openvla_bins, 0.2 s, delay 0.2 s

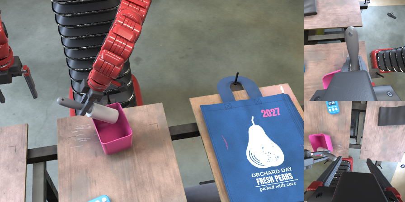R -381 -14 1052, 2 62 78, -98 15 -9, 80. L -230 24 1225, -45 56 69, -17 -81 56, 23. Camera 1106, -2 -62 -78

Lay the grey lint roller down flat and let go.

128 128 128 128 128 128 255 118 115 110 123 140 130 0
